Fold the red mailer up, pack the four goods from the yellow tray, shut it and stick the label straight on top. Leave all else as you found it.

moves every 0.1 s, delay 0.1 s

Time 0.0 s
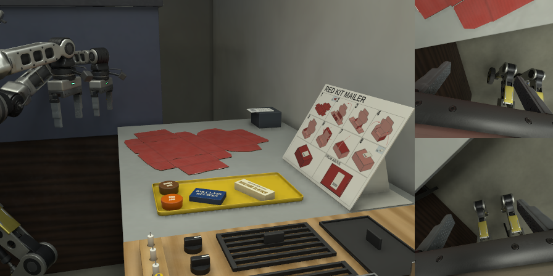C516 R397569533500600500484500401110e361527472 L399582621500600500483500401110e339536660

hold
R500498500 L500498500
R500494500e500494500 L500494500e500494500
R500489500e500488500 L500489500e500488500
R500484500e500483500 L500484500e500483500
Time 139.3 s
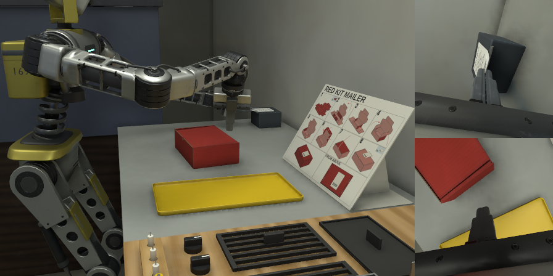C516 R519578542495596527600507494000e470535478 L553595693594526520475597495000e442558646

hold
L499501500
L496496501
L493489501
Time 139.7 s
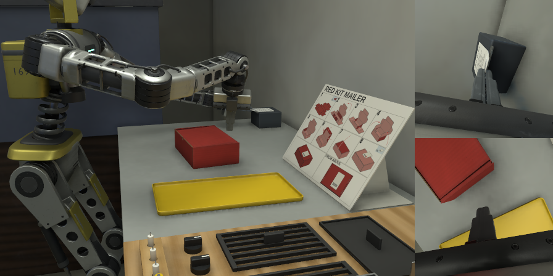C516 R519578542495596527600507494000e470535478 L553595693594526520475597495000e442558646

L490483500
L491483498e476497524
L492486497e480491524
L493487495e483492519
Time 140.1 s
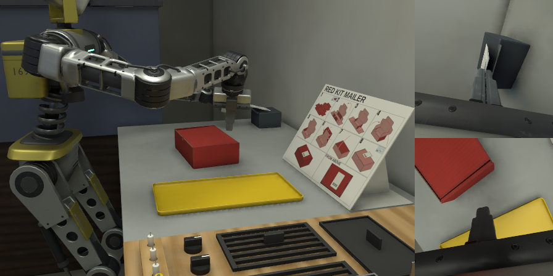C516 R519578542495596527600507495000e470535478 L549589693594526521474597495000e432559655

L492486496e485500510
L492486497
L492486499
L493487499
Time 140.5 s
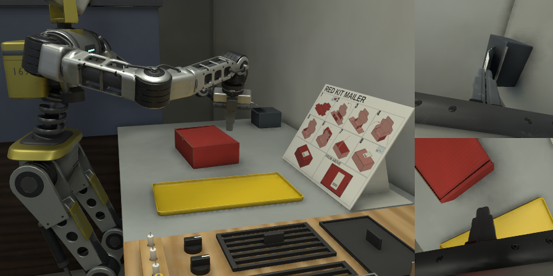C516 R519578542495596527600507494000e470535478 L546583692594526520474597495000e426559659

L492486499
L491485498
L494489499
L498495500
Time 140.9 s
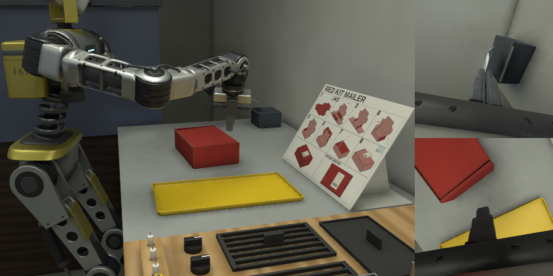C516 R519578542495596527600507494000e470535478 L542578691594526520474596494000e421561660

hold
hold
L503487491501502494500
L507473481503504487500
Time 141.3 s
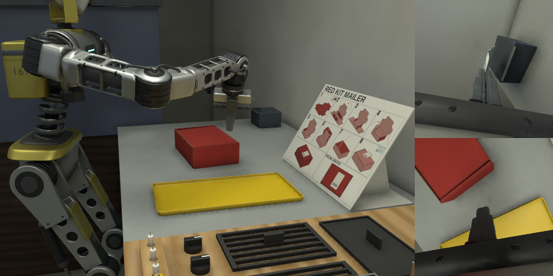C516 R519578542495596527600507494000e470535478 L542576691594526520474597494000e421562660

L510459472504506480500
L510449465505508476500
L504444460504508473500
L496446458503507473500
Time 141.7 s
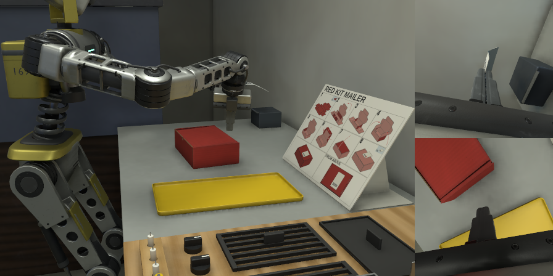C516 R519578542495596527600507494000e470535478 L546560680599499513501600501000e420562659

L489456457501506477500
L485469457500504484500
L482491460500500495500
L479511464499497505500
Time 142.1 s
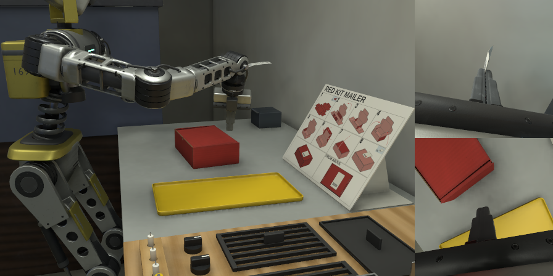C516 R519578542495596527600507494000e470535478 L542541662594467504533594502000e419567655

L476521465498496510500e487548423
L473525462498494512500e486536416
L471529459497493513500
L474526463497494512500e484513424
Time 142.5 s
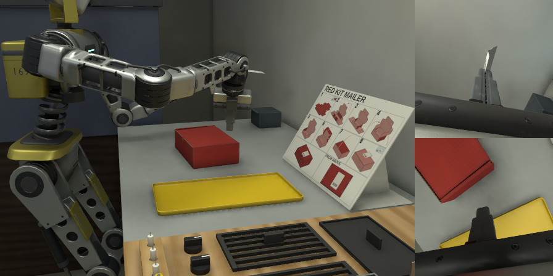C516 R519578542495596527600507494000e470535478 L532548645597478511522598502000e413587624

L486514479499496507500e490504460
L497504493
hold
hold
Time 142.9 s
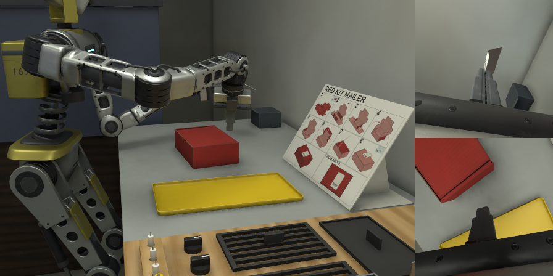C516 R519578542495596527600507495000e470535478 L525555636598490518510599501000e409590604

hold
hold
L501499500500500499500
L504494501504500494500
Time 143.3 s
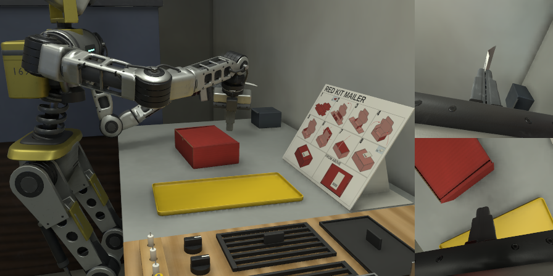C516 R519578542495596527600507494000e470535478 L525555636598490518510599501000e409590604

L507489502508501489500e501500519
L507488503509501486500
L504488502509501485500
L501490502510503486500
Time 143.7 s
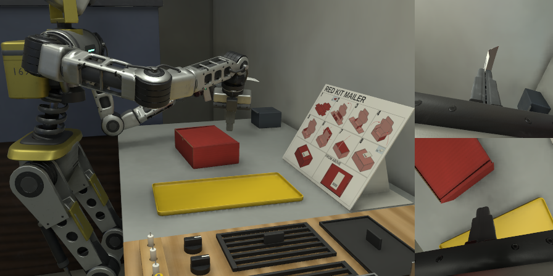C516 R519578542495596527600507494000e470535478 L527551636595474515524597510000e409590611

L499493501510504486500e495487559
L497496501510504487500e497482555
L495497502509504489500e499482543
L496497501505503493500e500488525
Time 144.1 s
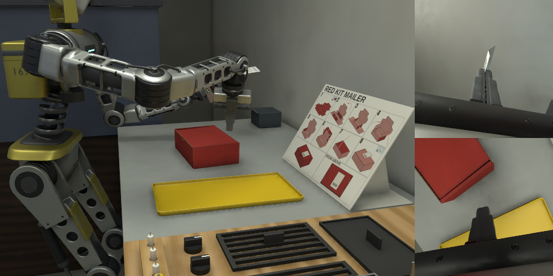C516 R519578542495596527600507494000e470535478 L527548637589454505544587522000e407585634

hold
hold
hold
hold
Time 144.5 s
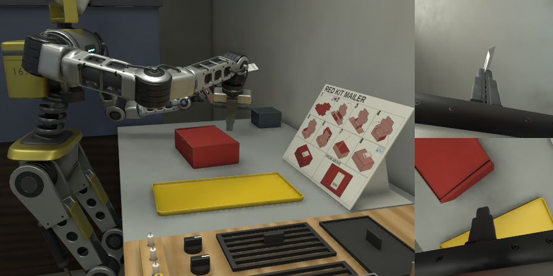C516 R519578542495596527600507494000e470535478 L526547637586449501550583525000e407582640

Le501496508
Le501491516
Le502487520
Le503485522
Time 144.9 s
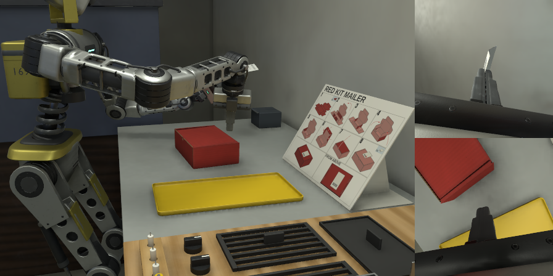C516 R519578542495596527600507494000e470535478 L526547637586449501550583525000e407580644

Le504483523
L500500499e505481522
L500499499501500500500e507479522
Le508478521
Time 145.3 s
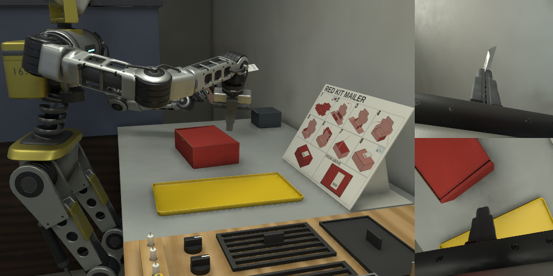C516 R519578542495596527600507494000e470535478 L526547637586449501550583525000e409573653

Le510477520
Le511476518
Le511476516
Le512477513
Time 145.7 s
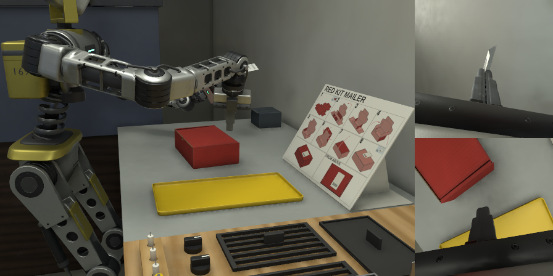C516 R519578542495596527600507494000e470535478 L526547637586448501550583525000e412563662

Le512477511
L500500501e512479509
Le512479508
Le512481506
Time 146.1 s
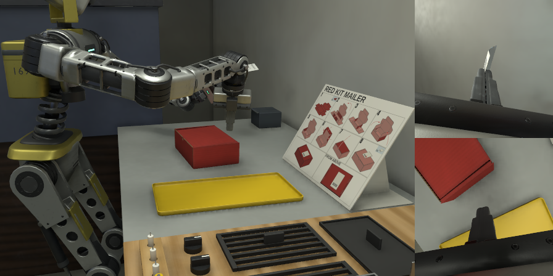C516 R519578542495596527600507494000e470535478 L526547637586448501550583525000e417553667

hold
Le504495501
hold
L500500500
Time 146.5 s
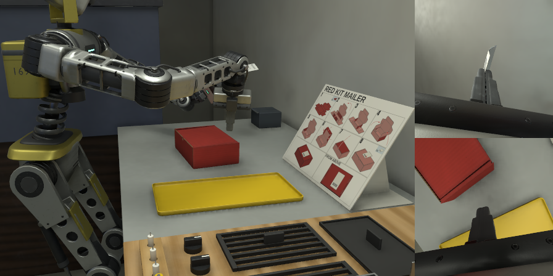C516 R519578542495596527600507494000e470535478 L526547637586449501550583525000e420548669

hold
L499501497499499501500
L496503488497497503500
L492506475495494507500
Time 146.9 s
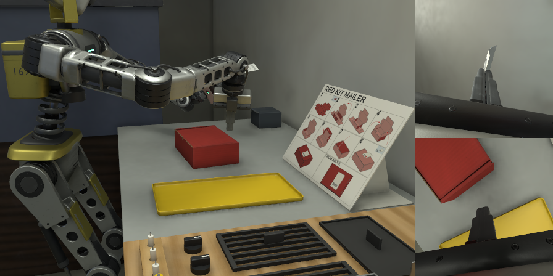C516 R519578542495596527600507494000e470535478 L526547637586449501549583525000e420548669

L488509462493491511500
L484512453491489514500
L480516450490487515500e516529472
R499500503500499500500 L477520451490487516500
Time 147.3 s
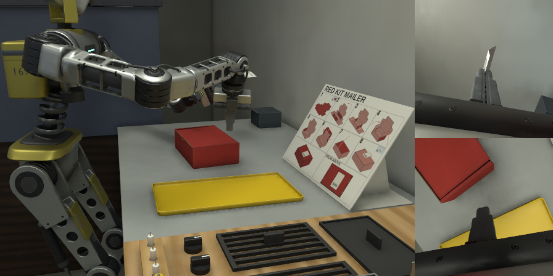C516 R519578542495596527600507494000e470535478 L521551622591463517533592521000e422555664

R498500513500496499500 L474523454490488516500
R495501526499492498500 L470527457490490516500
R493500540499487497500 L467530459491496516500
R491500549499484497500 L465533462491501515500e494522473
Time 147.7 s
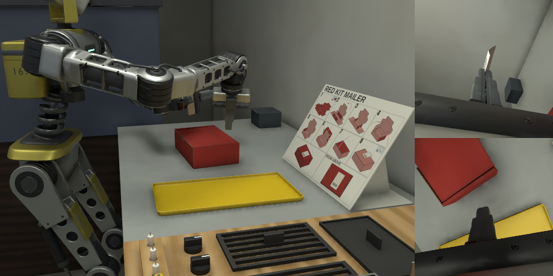C516 R518578548494596526600506501000e471534482 L510561601592490537507599509000e428570646

R490500553499483497500 L464536467491503513500e489518480
R491501550498484497500 L466535472492503512500
R493500539499487497500 L472528479494503509500
R495500526500491498500 L480519487496502506500
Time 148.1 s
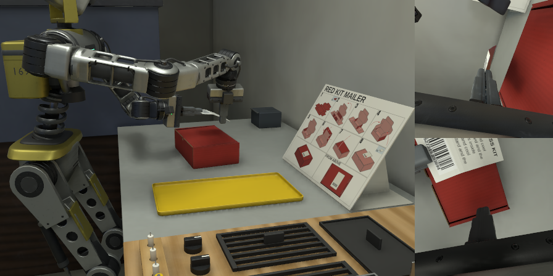C516 R514579569492597522597502525000e472532501 L494576586593514534486599497000e424578636

R498500513500496499500 L491510494498501503500
L498503498
hold
hold
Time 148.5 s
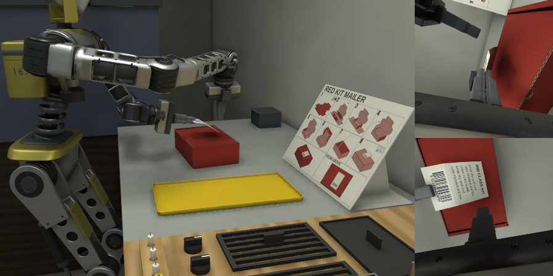C516 R512579576492597521595500533000e471531509 L489581583593520532481598493000e421581635

R497507511 L499507500
R493514524 L499515499
R490520535 L498519499
R490523536 L498519498
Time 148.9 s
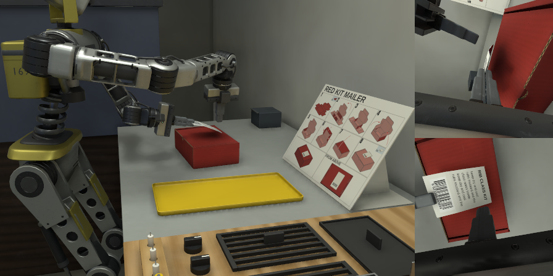C516 R511582581492597521595500533000e470532513 L489584583593520532481598493000e420581635

R493526525 L498518499
R497526510 L498516499
R500521502 L499509499
R500514500
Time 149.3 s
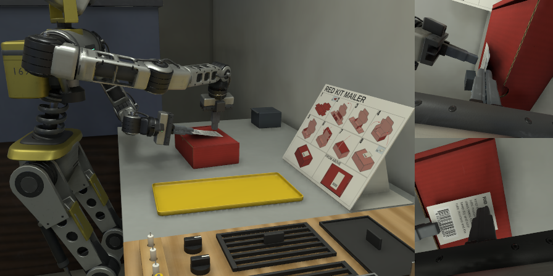C516 R508592592492597521595501533000e465535525 L488592582593520532481598493000e417582634

R500507500
L500501500500500501510
hold
L500500500
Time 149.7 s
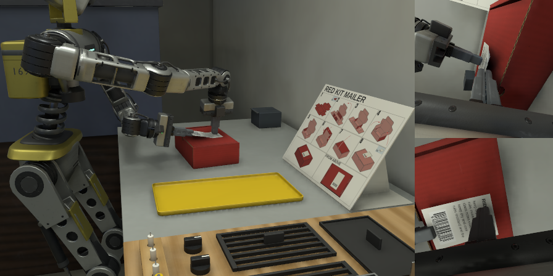C516 R507595592493597521595500533000e464536526 L488592582593521532481598493005e417582634

hold
L498500500
L491498498
R500502500 L484497495e497502498
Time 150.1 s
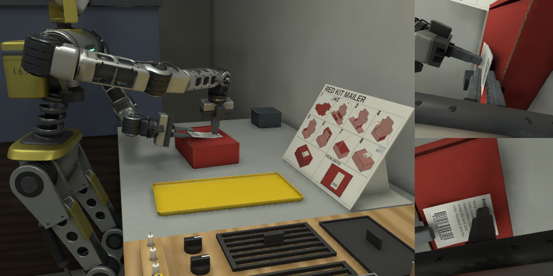C516 R507595592493597521595500533000e464536526 L488592582593521532480598493010e417582634

R497497499 L482496493
R493491498 L484496494e491505495
R484492494e509503474 L490497497e490504496
R476498492
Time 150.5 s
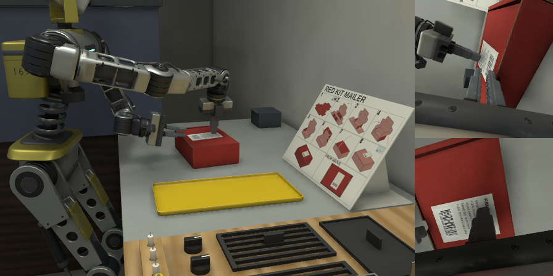C516 R506594592493597521595500533000e465537523 L481591579593521531480598493010e414584633

R480507493
R490512496
R496509499
R498502500
